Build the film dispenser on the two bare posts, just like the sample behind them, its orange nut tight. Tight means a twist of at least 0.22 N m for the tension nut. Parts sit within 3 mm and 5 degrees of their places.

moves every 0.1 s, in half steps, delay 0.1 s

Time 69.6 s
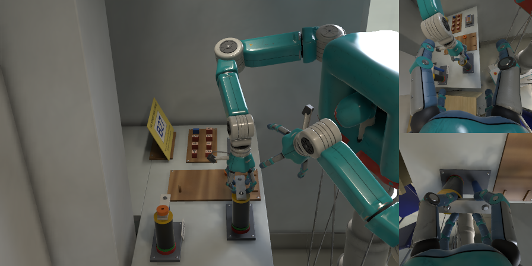C531 R524735564500600500571500570045t500471622i529500623m500529623r472500622e521656631 L551677523479562575584472546126t500573623i573500623m500427623r427500623e605677435

R502490501t500490500i509500500m500510500r490500500
R501470511t500491500m500508500
R500450526500502500500t500499500i501500500m500500501r499500500
R496452553500506500500t500507500i491500499m500491499r508500499
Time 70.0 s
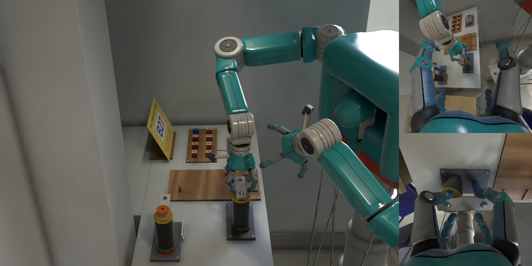C531 R524732564500600500571500570061t500462622i536500623m500537623r464500623e521654632 L551677523479562575584472546126t500573623i573500623m500427623r427500623e605677435

R494468580500510500500t500502501i497500500m500497500r502500501
R494502593500510500500t500504501i497500501m500498500r503500501
R496536594500510500500t500504499i495500499m500494498r505500499
R496550594501510498500t500502500i499500500m500499500r501500500
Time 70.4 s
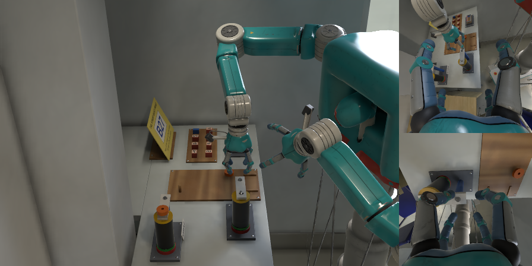C531 R522727580499600499575501566053t500466623i532500623m500532623r467500623e524649648 L551677523479562575584472546126t500573623i573500623m500427623r427500623e605677435

R494552593501508498500m500501500
R496552594500508500500
R496552594500508500500
R495556591500510500500
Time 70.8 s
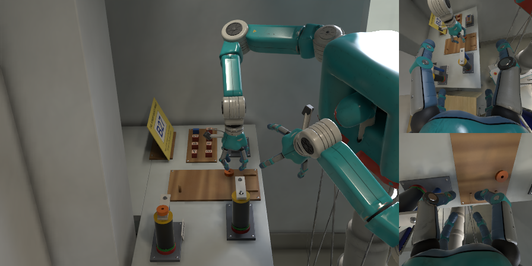C531 R521739601500600500579500561050t500468623i531500623m500531623r469500623e530652664 L551677523479562575584472546126t500573623i573500623m500427623r427500623e605677435

R493558587500510500500
R494560583500508500500
R495560576500508500500e521514525
R499546556500506500500
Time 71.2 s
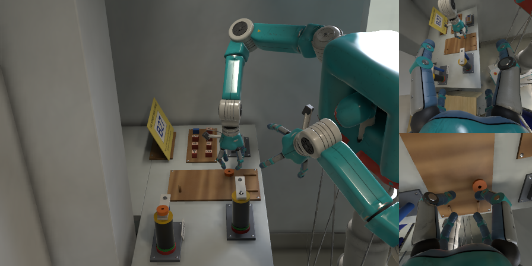C531 R519752621500600500583500555051t500468623i531500623m500532623r468500623e537655675 L551677523479562575584472546126t500573623i573500623m500427623r427500623e605677435

R498528534500504500500
R500512516
hold
hold
